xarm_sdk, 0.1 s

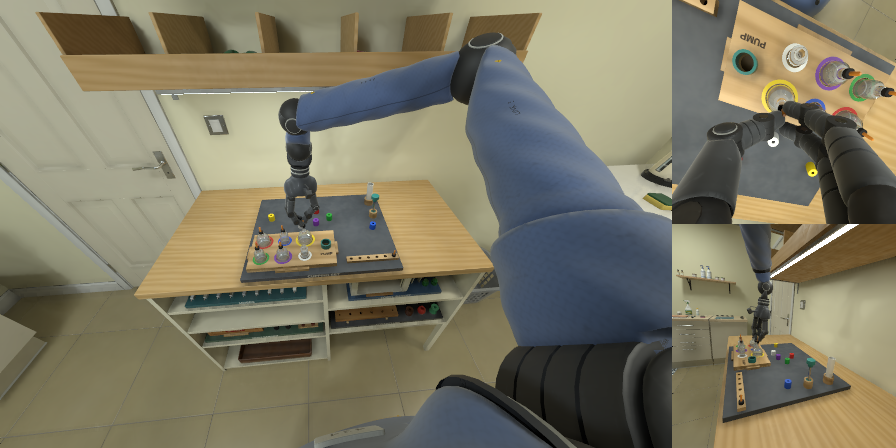R 775 -135 138, -7 8 -99, -4 100 9, 0, tips 0 -10 175, 15 8 178, -15 4 176. Base. Head -20 41. Camera 137 -35 674, 70 -26 -66, -34 -94 0
arm.set_servo_cartesian([775.3, -134.7, 138.5, 175.0, -3.5, -177.3])
arm.set_gripper_position(0)
arm.move_thumb(0.0, -9.9, 175.3)
arm.move_index(15.2, 7.6, 178.1)
arm.move_middle(-15.2, 4.1, 176.0)
base.move(0.0, 0.0, 0.0)
head.move(-20.2, 41.1)

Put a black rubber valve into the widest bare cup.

arm.set_servo_cartesian([775.7, -133.3, 135.2, 174.4, -5.0, -177.2])
arm.set_gripper_position(2)
arm.move_thumb(0.0, -5.7, 173.7)
arm.move_index(15.2, 1.7, 176.0)
arm.move_middle(-15.2, 3.2, 175.9)
